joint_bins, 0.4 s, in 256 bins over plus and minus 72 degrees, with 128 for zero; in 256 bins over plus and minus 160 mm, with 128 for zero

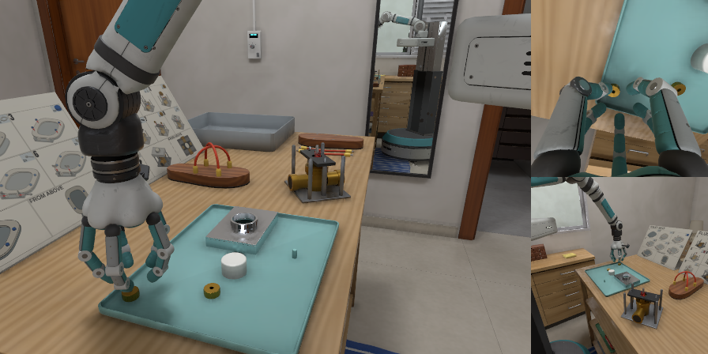R joints -50 67 75 0 38 -130, 461 475 56, 0 -1 -100, -100 -1 0, 46, tips 0 -31 147, 29 -10 146, 18 25 147, -18 25 147, -29 -10 147. Torso joints 872. Base. Camera -31 593 372, 75 -56 -35, -60 -80 -1

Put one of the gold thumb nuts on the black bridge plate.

128 128 128 128 127 128 74 128 128 128 128 128 128 128 128 128 128 128 128 128 128 128 128 128 128 128
